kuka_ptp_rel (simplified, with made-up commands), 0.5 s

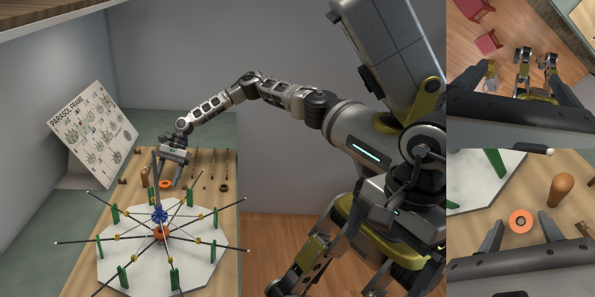R joints 74 84 -106 75 149 -42 -86, 443 -490 39, 51 44 -74, 65 -76 0, 62. L joints 119 58 -82 129 124 -104 77, 282 199 322, 0 0 -100, 0 -100 0, 110. Torso joints 366. Base. Camera 650 372 701, -38 -77 -52, -90 43 3

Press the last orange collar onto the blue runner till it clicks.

R: PTP_REL {A1 -0.27, A2 -0.30, A3 -0.01, A4 -0.25, A5 0.37, A6 0.13, A7 -0.30}
R: GRIP(31.6)
